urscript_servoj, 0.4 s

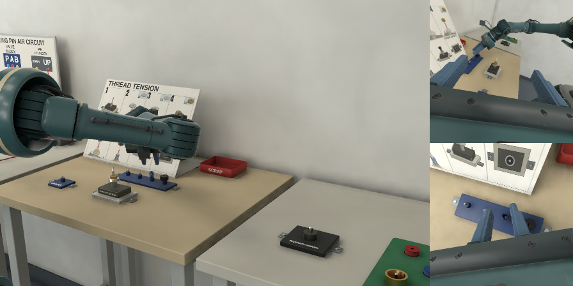R joints 65 54 -77 105 -131 55 42, 565 -219 76, 60 17 -78, 28 -96 1, 30. L joints 29 36 -8 94 -57 84 -59, 456 165 242, -3 -100 -7, -100 2 6, 110. Torso joints 417. Base. Camera -757 -913 574, 90 33 -29, 34 -94 -1
servoj([1.1280, 0.9435, -1.3375, 1.8292, -2.2898, 0.9682, 0.7314]) # right
rq_move(187) # right
servoj([0.5111, 0.6298, -0.1458, 1.6448, -0.9937, 1.4672, -1.0213]) # left
rq_move(0) # left
set_torso([0.417])
set_base([0.000, 0.000, 0.0000])

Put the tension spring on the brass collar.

servoj([1.0553, 0.9195, -1.3532, 1.7758, -2.3676, 0.8952, 0.7492]) # right
